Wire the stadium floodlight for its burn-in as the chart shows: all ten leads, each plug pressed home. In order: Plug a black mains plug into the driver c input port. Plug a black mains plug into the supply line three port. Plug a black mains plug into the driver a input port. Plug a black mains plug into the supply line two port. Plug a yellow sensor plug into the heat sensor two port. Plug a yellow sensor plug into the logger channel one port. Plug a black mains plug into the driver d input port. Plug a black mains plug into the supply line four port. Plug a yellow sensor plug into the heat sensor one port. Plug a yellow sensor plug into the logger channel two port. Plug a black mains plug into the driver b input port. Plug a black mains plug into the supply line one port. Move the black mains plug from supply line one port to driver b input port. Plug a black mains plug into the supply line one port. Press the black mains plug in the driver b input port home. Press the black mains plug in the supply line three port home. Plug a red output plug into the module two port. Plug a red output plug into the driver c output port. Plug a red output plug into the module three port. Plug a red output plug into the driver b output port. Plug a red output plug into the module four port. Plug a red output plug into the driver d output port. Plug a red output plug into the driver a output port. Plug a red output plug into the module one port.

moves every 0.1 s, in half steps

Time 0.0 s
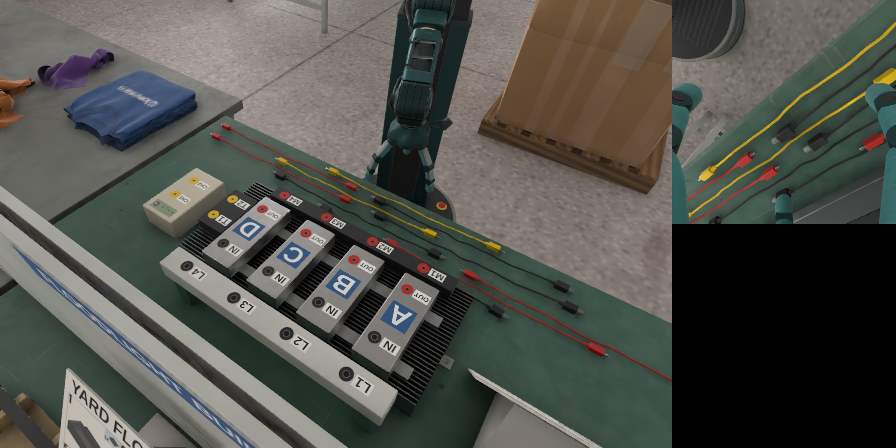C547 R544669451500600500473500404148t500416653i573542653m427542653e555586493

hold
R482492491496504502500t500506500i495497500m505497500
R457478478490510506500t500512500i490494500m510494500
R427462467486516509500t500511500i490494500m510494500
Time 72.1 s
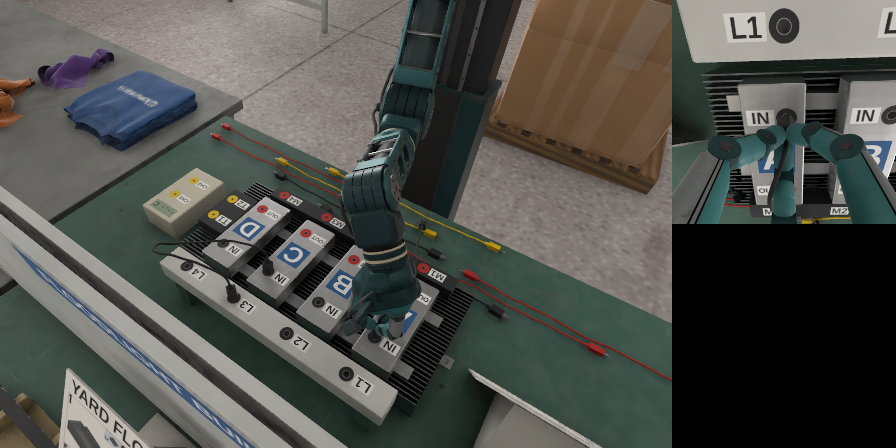C547 R520657339501600500461500592004t500493653i510506653m489506654e533608417

R496516500
hold
hold
R498524500t500530478i464479467m538478466
R500534500t500532476i462478464m539477463
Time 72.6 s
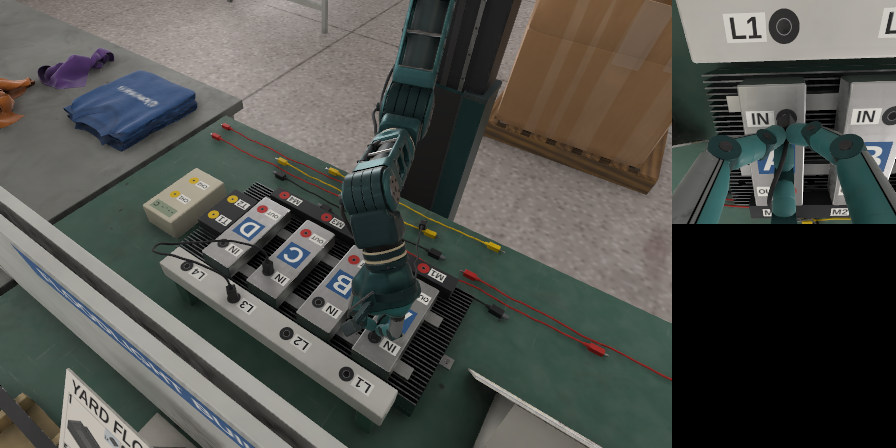C547 R520657339501600500461501592004t500493653i510506653m489506654e533608417

R500540502
R502536502
R502538502
hold
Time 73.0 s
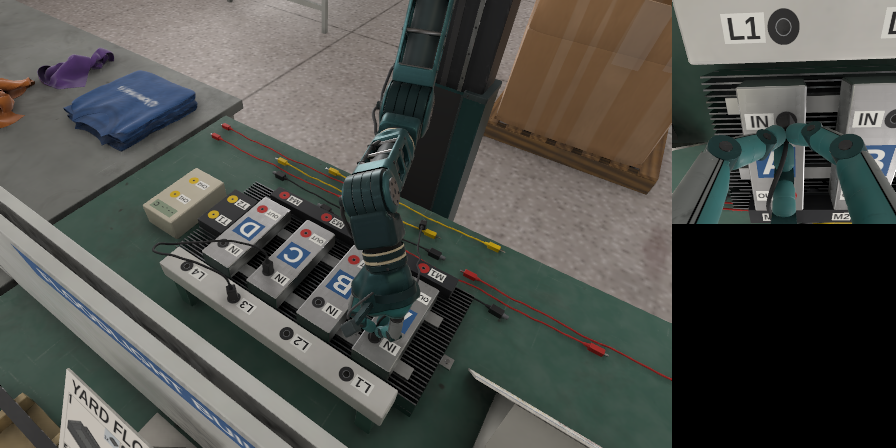C547 R520658339500600499461501592004t500493653i510506653m489506654e533608417

hold
R500518500
R500502500
R500498500
R500496500
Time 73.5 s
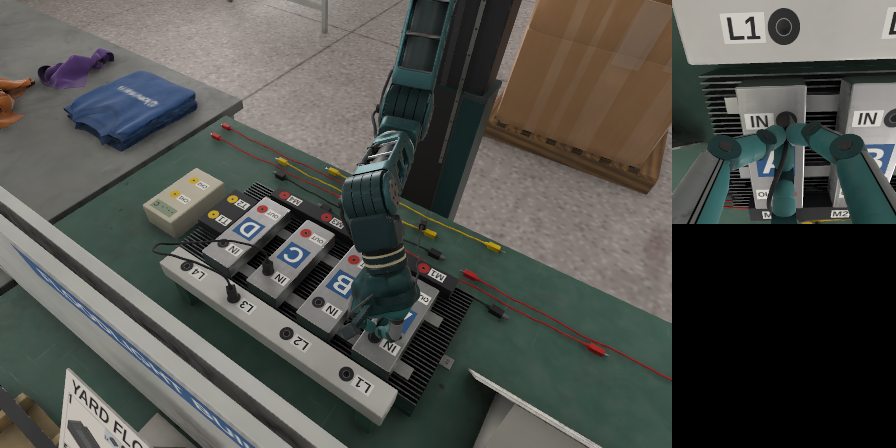C547 R520658338501600501461500592004t500493653i510506653m489506654e534608417

hold
hold
hold
R500494500
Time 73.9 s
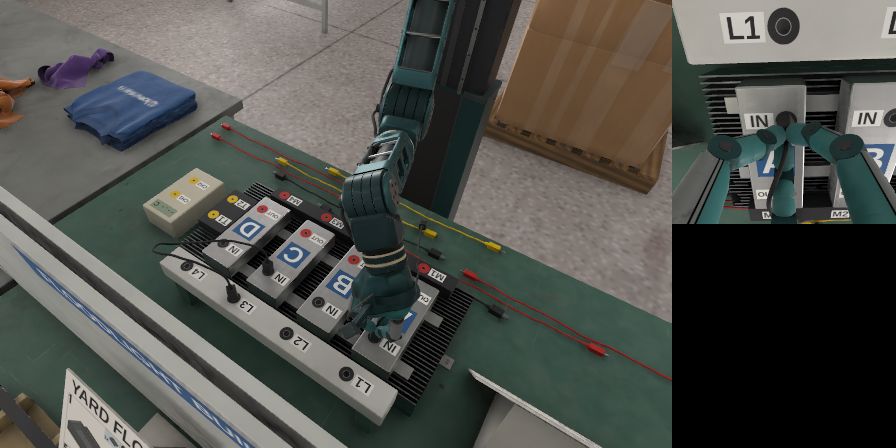C547 R520658338501600500461500592004t500493653i510506653m489506654e534608417

R500492500
hold
hold
R500500500
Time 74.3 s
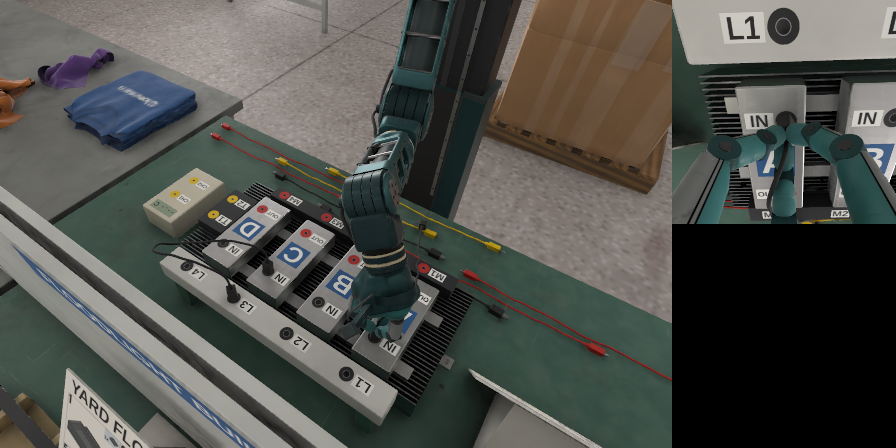C547 R520658338501600500461500592004t500493653i510505653m489506654e534608417

R500508500
R500506500t500522484i472484475m530483474
R500502500t500501495i492495492m509495491
Rt500487499i508505499m493504498
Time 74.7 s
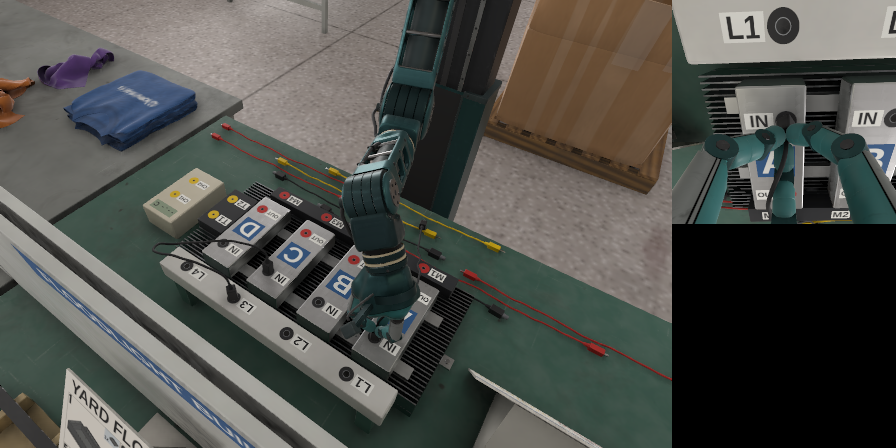C547 R520659339500600500461500592005t500492651i510506652m489506653e534608417

Rt500484500i511506500m490506499
Rt500484502i512507501m489506500
Rt500493501i507504501m493504501
Rt500499500i502501500m498501500
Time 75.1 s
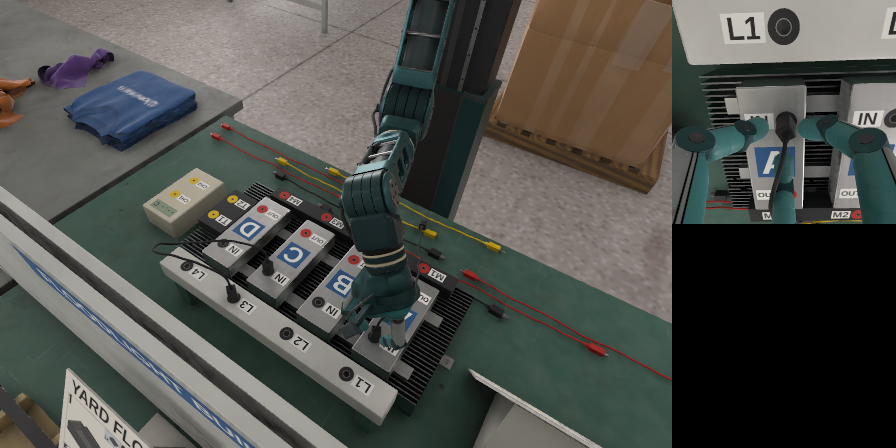C547 R520658339500600500461500592031t500476652i521512652m479512652e534608417

hold
Rm501499500
R500504500t500501500
hold
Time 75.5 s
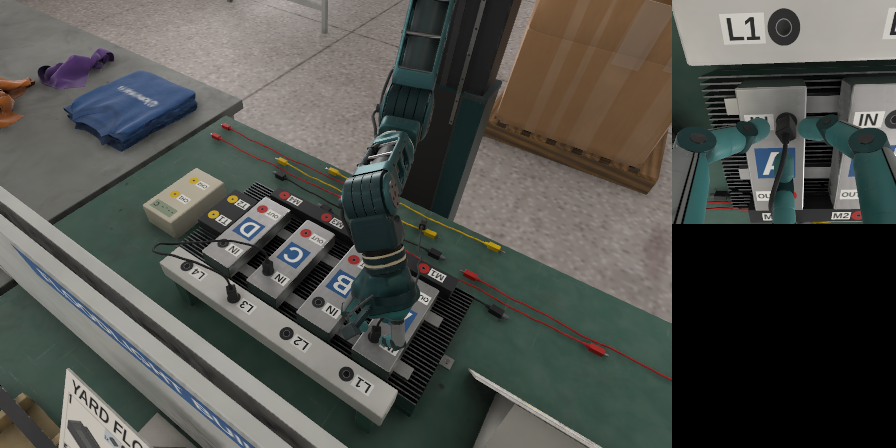C547 R520659338500600500461500592030t500477652i520512652m480512652e534608417

R500502502
hold
hold
R500468500
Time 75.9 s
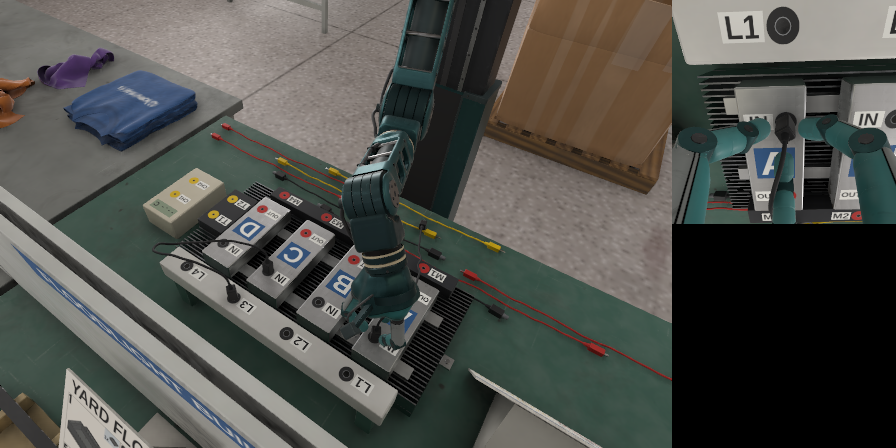C547 R520659339501600500461500592029t500477652i520512652m480511652e534608417

R502436500498496502500t500505498i493496497m506496497
R506420498494484512500t500501500i499499500m501500500
R514428499489470524500t500506498i493496497m507496497
R522444499487456534500t500498502i502501502m498501502
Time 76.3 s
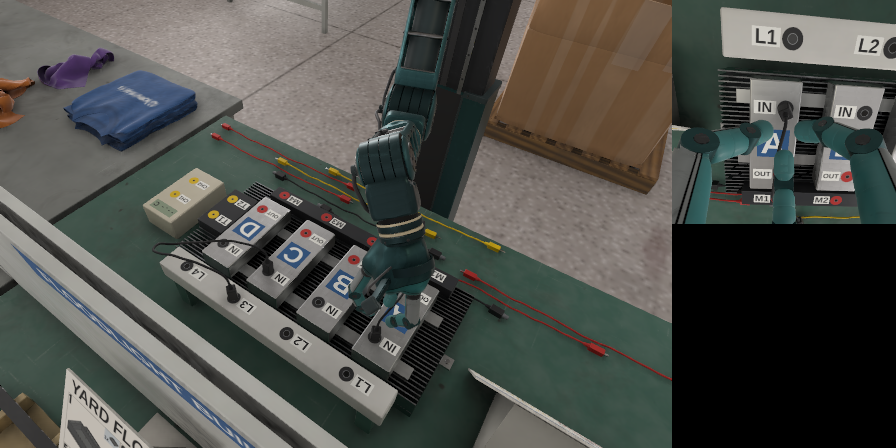C547 R521643338490599493448501585020t500481651i516509650m485509650e535608417

R528462501484448539500t500498501
R532476501486442541500
R536484503488440542500
R540492504490440540500
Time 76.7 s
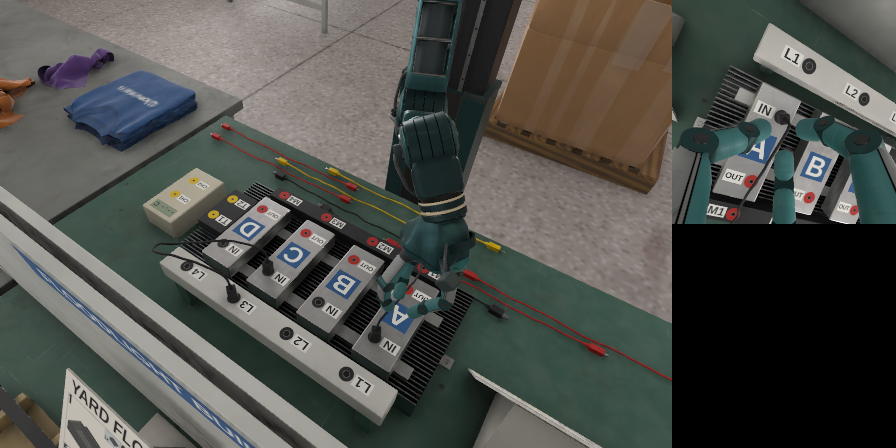C547 R528638338468591474419488557026t500478652i518511653m482511653e541612421

R542496506492440540500
R544502506494440540500
R544506506496438540500
R546510506496438540500
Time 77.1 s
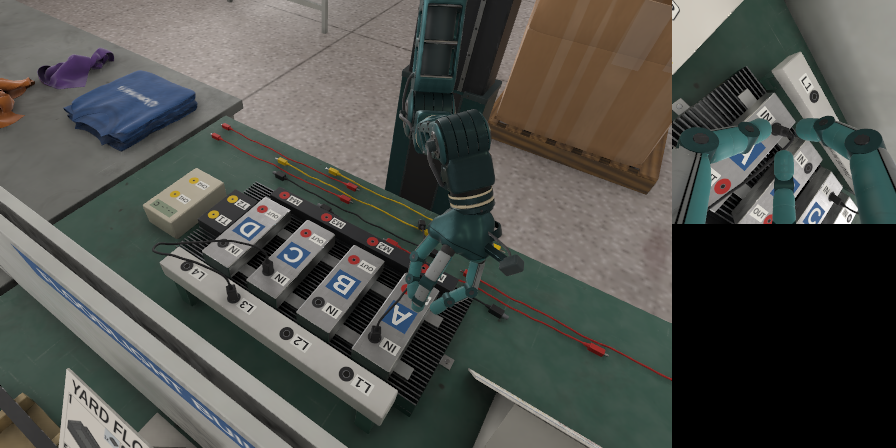C547 R537638339459579453409464519026t500478652i518511653m482511653e547616427

R546514506499438538500
R548518508501438536500
R550520508503436536500
R552522510503436536500
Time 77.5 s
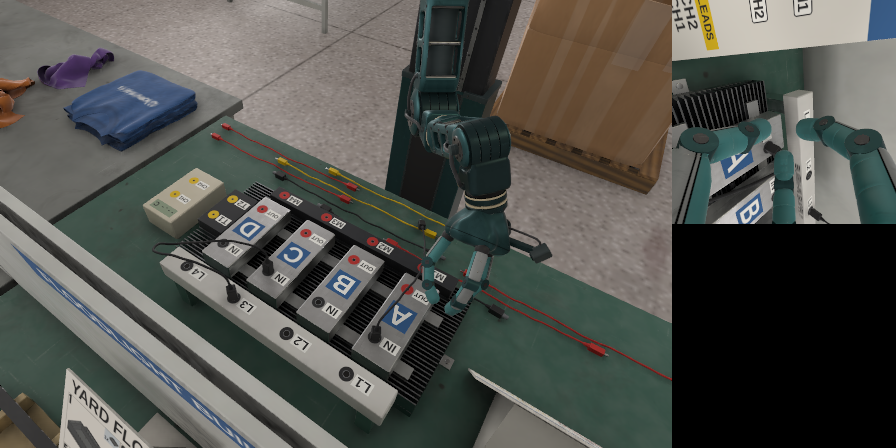C547 R547642340465568436422441480026t500478652i518511653m482511653e550618433

R552526512505434534500
R554528512505434532500
R553530514507434532500
R553532516507434530500
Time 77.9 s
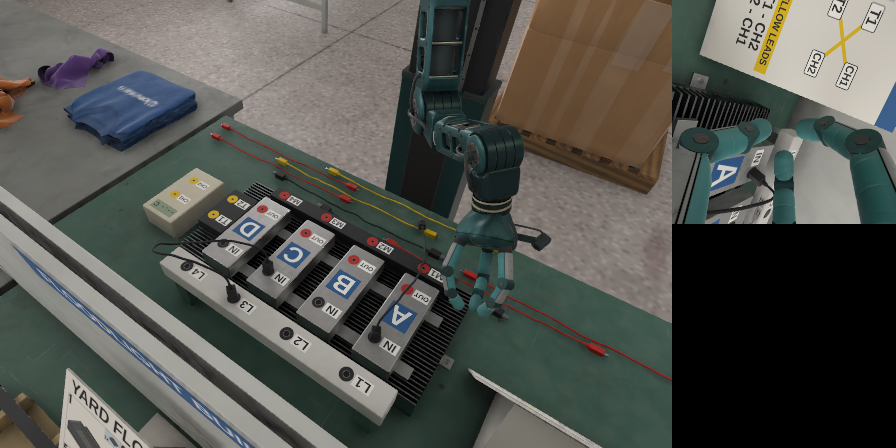C547 R557647342480564426451428451026t500478652i518511653m482511653e553620438

R553534520509434530500
R553534522509434528500
R553534524511432526500
R551536526513432525500
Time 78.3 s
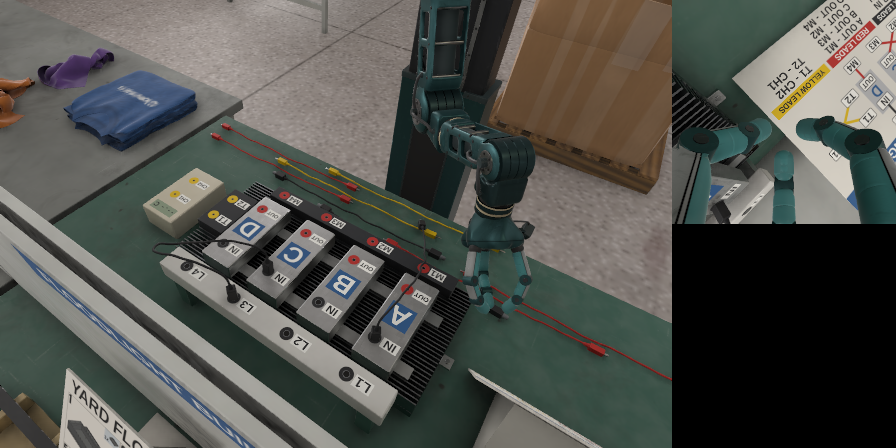C547 R570655348506568427501427432026t500478652i518511653m482511653e554621440

R549534528513432525500
R549534532513430523500
R547532536515430521500
R544532540517432521500
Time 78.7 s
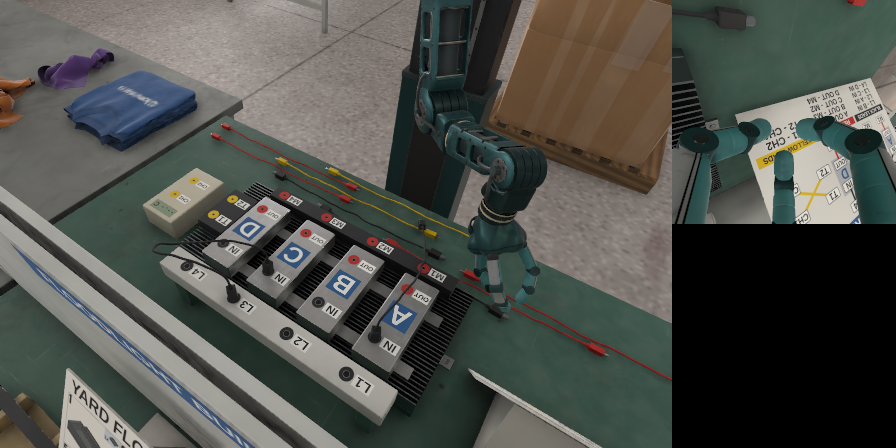C547 R579662354525576440541435435026t500478652i518511653m482511653e556621440

R540530540517432519500
R538528544517430517500
R532528545519430517500
R528526549521430517500
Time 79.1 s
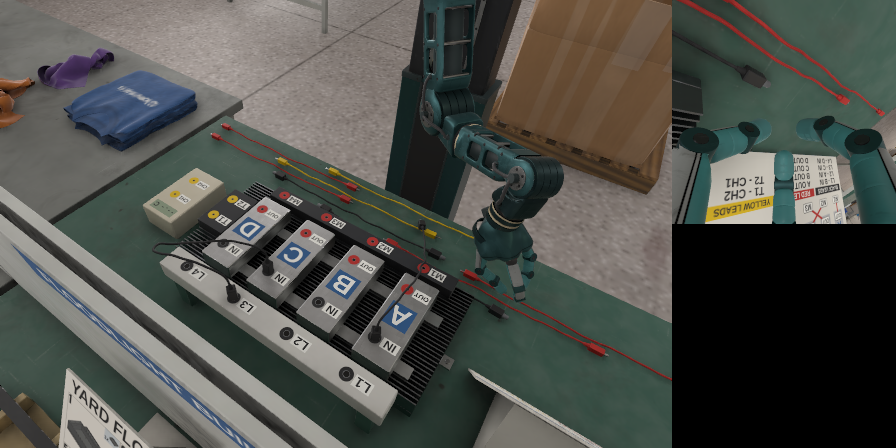C547 R588669365539587471579452462026t500478652i518511653m482511653e558620438

R522524549521432515500
R514524553523432515500
R508522552524436513500
R503512534516460509500
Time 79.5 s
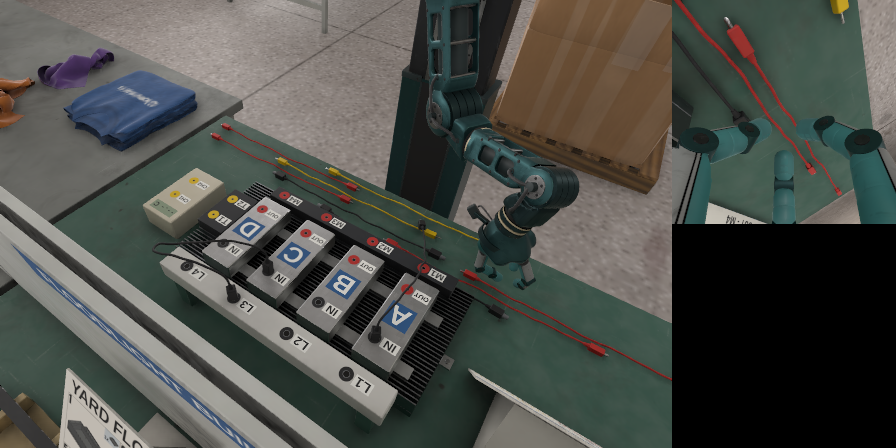C547 R591674377536593503593464496026t500478652i519511653m482511653e561618435

hold
R500502502
R500500500500500500500
hold
R500500500
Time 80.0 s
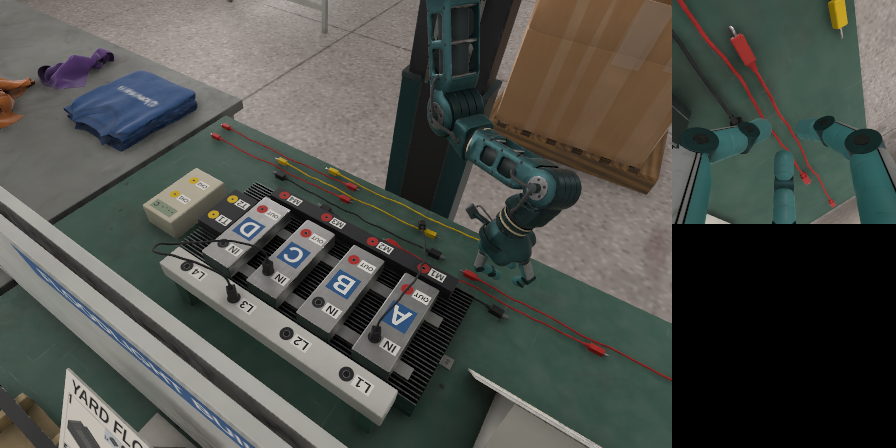C547 R591674377535593505594465498026t500478652i519511653m482511653e562618435

R500502504502496500500
R495510526512474504500
R490518548524450511500
R479524563534438513500
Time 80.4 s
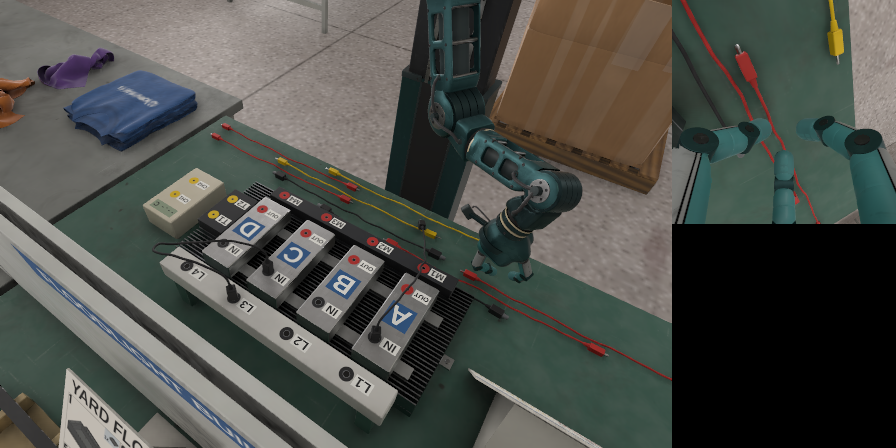C547 R589676383530594518594468512026t500478652i519511653m482511653e563618435

R469524569537438515500
R457522572539440516500
R447520574543442516500
R435518577547446514500
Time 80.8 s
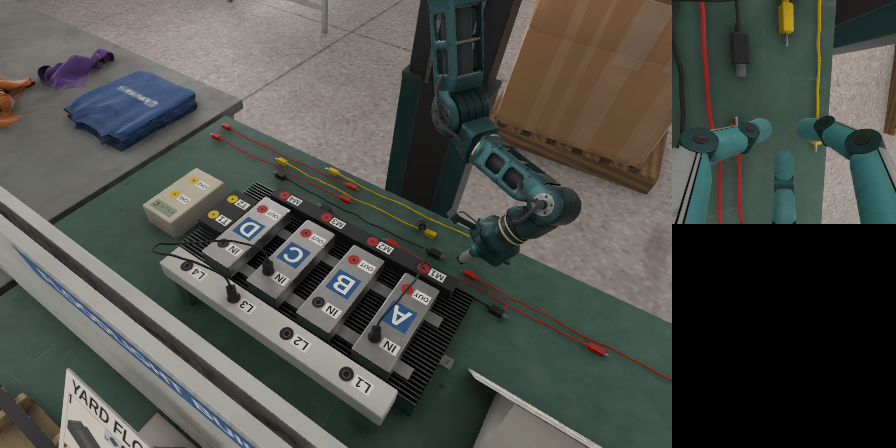C547 R580680398504585552585470542026t500478652i519511653m482511653e564618435

R429516579549452514500
R431512573545462514500
R439510564537470513500
R454512548526480509500
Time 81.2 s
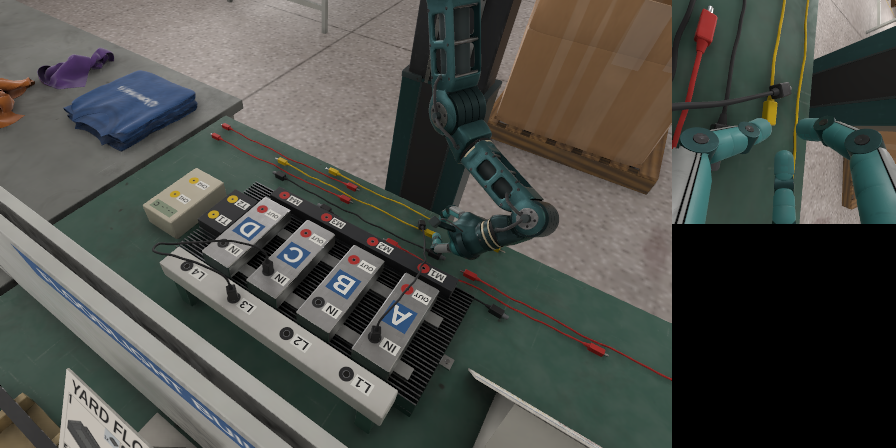C547 R565682414478564574575462555026t500478652i519511653m482511653e563619437

R471516535516488505500
R485512519508496502500
hold
hold
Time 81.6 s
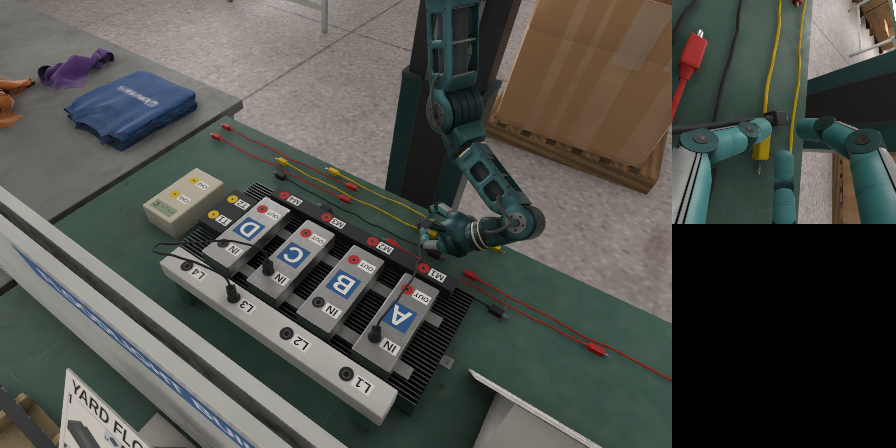C547 R561684419473557577573459555026t500478652i519511653m482511653e562619439

hold
hold
hold
R500498500
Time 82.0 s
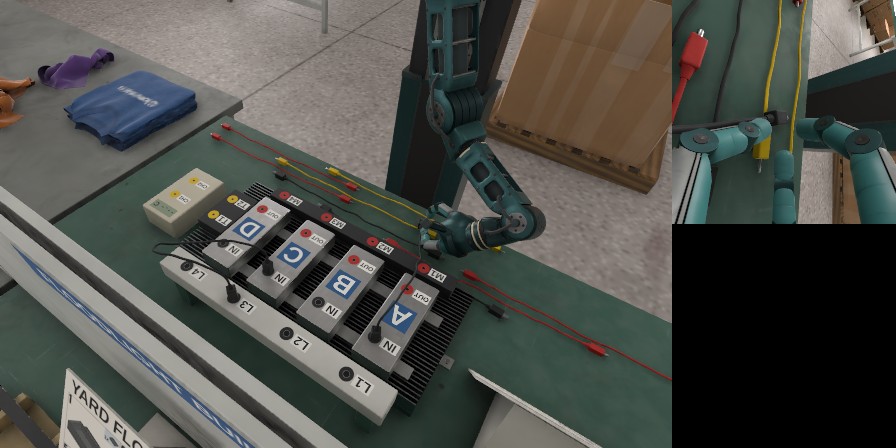C547 R561684419473557577573459555026t500478652i519511653m482511653e562619439

hold
hold
R500500500
hold
hold
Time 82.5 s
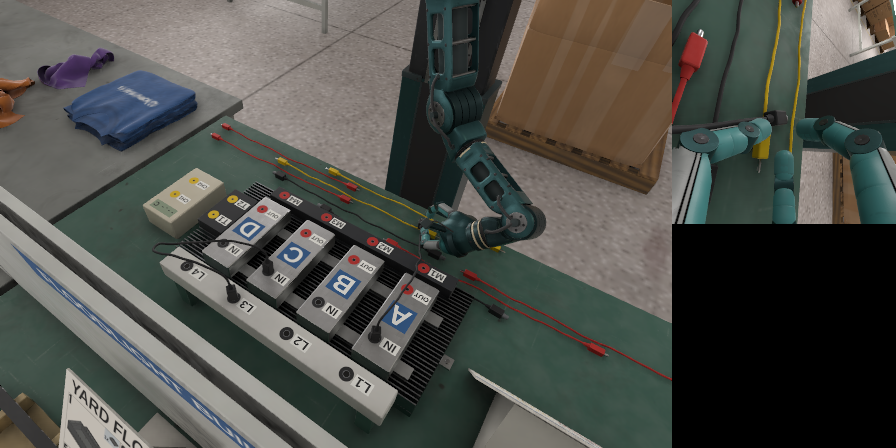C547 R561684419473557577573459555026t500478652i519511653m482511653e562619439

R498496502496508492500
R496492506491518484500
R487488514487526473500
R481486517483534467500
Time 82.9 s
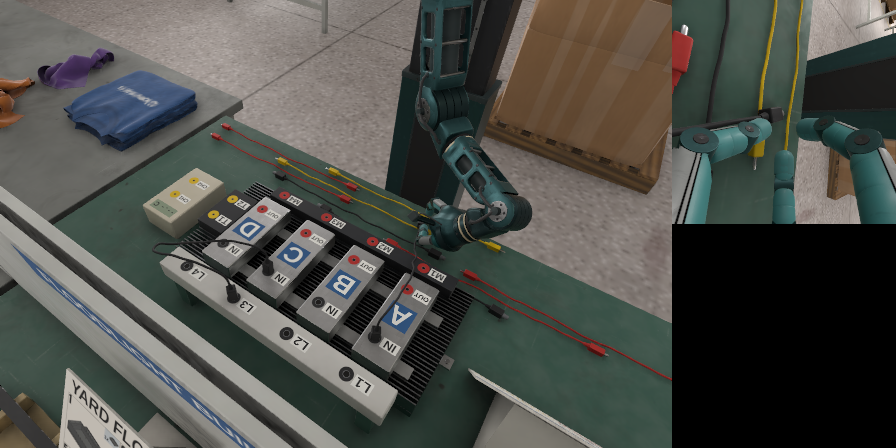C547 R560683420492565575574453548026t500478652i519511653m482511653e557622444

R473484521479540465500
R469482521479544467500
R467488515483542473500
R470498505489534480500
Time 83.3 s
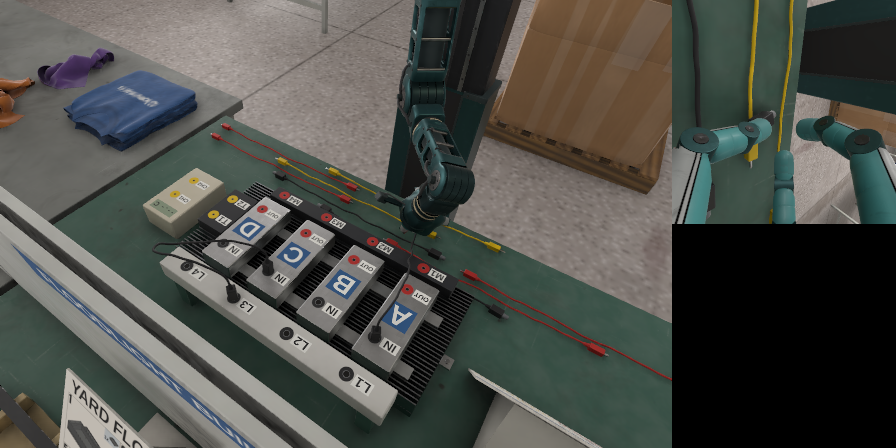C547 R556680423526572564574443535026t500478652i519511653m482511653e550624458

R480510499494522488500
R492518500496512494500
R498514500
hold
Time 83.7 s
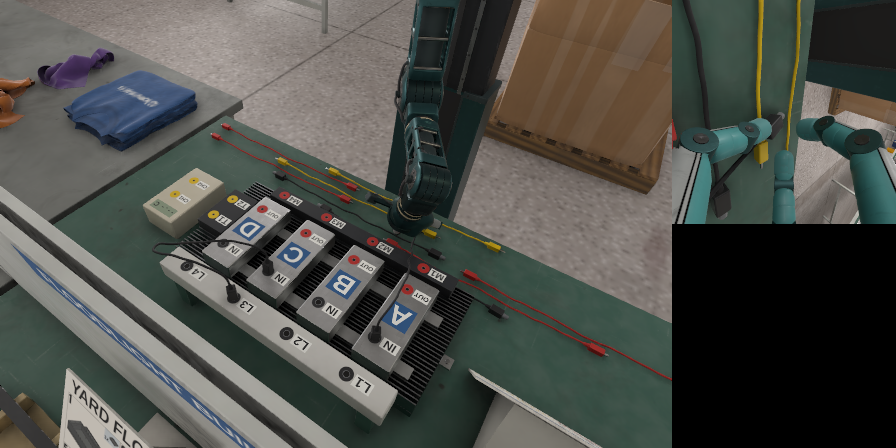C547 R553683423537572558574439528026t500478652i518511653m482511653e549624460

R500500500500500500500
hold
R502502500500502500500
R506516504502508502500
R510532510506514504500
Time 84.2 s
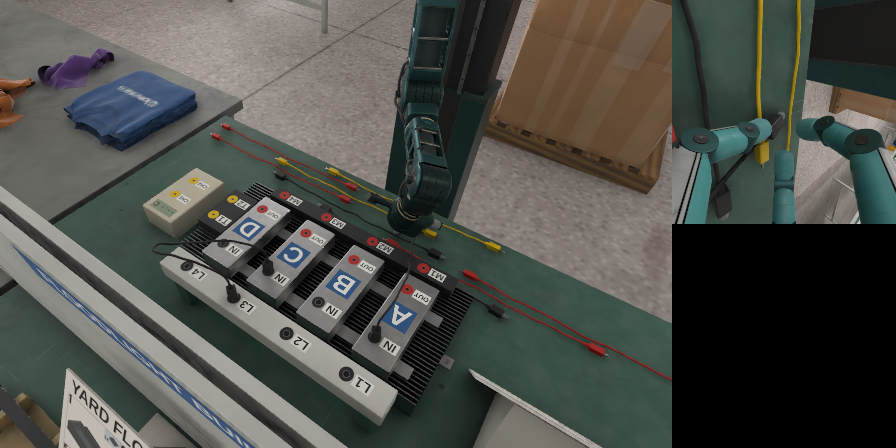C547 R554684423538572557575439526026t500478652i519511653m482511653e549624460

R512538512508516504500
R512534510506514504500
R506520506502508504500
R506514504t500498501i497498500m502499500
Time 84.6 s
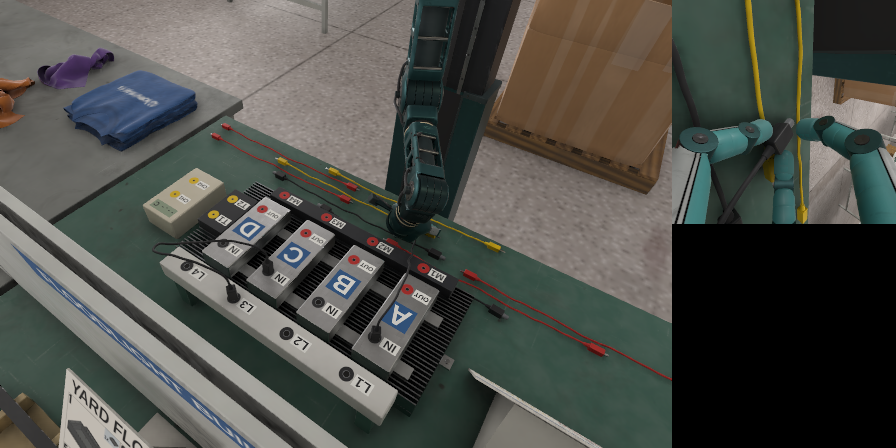C547 R555689425541571557579441517025t500479651i519511653m482510652e549624459

Ri495497500m503498501
hold
Rt500497501i495497500m503498501
Ri495497500m503498501
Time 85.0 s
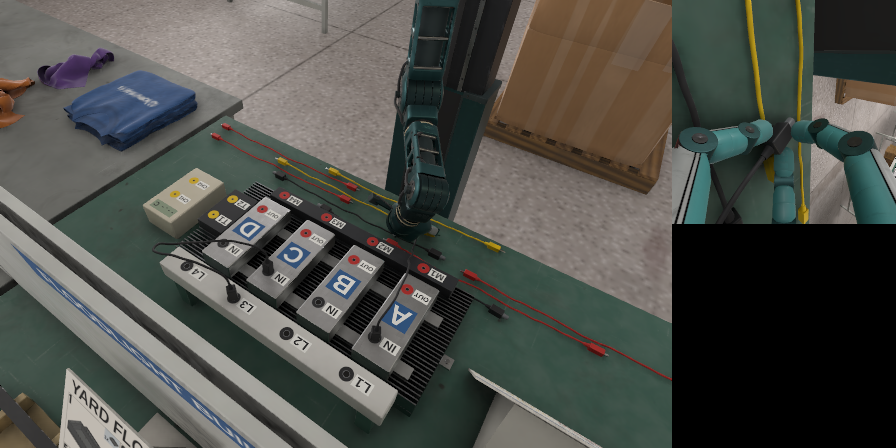C547 R555689425541572557579441517019t500480651i514508653m486508652e549624460

Ri495497500m498501501
Rt500496502i495497500
Ri495497499
Rt500497502i497498498m502499500
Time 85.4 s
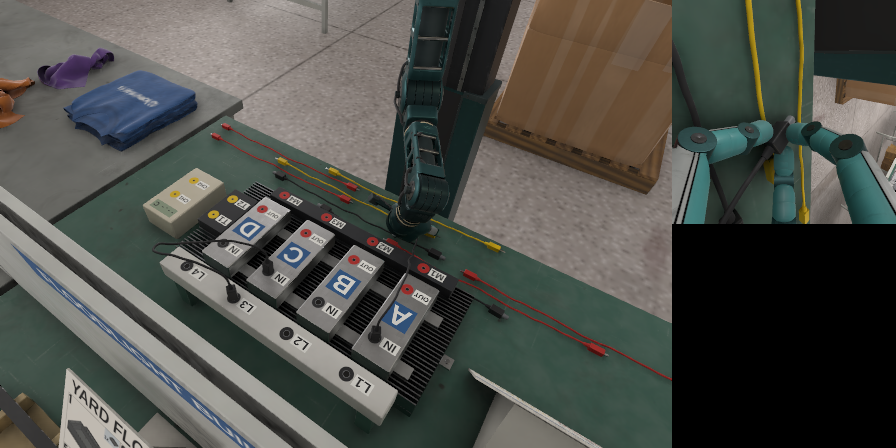C547 R555689425541572557579441517014t500480650i510506654m487508652e549624460

Rt500501500i493496495m506497497
Rt500504499i489493492m510494495
Rt500504499i488493493m510494495
hold
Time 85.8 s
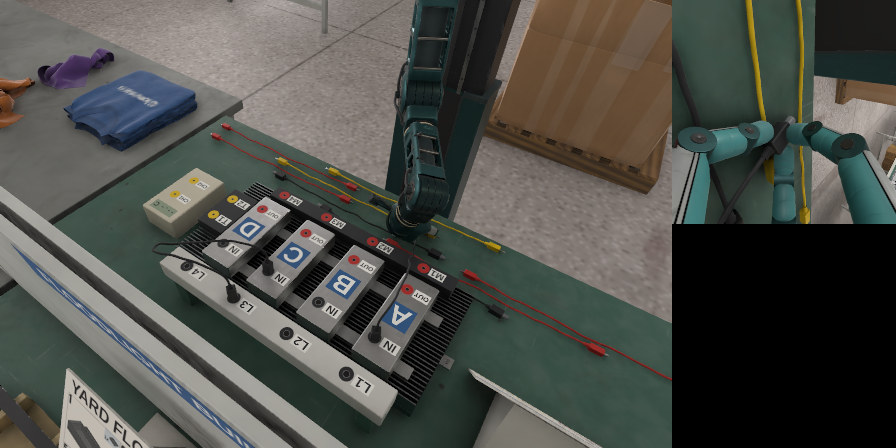C547 R555689425541571557579442517013t500480650i510506653m488507651e549624460

R506502502
R504494500
R498482498
R490472494
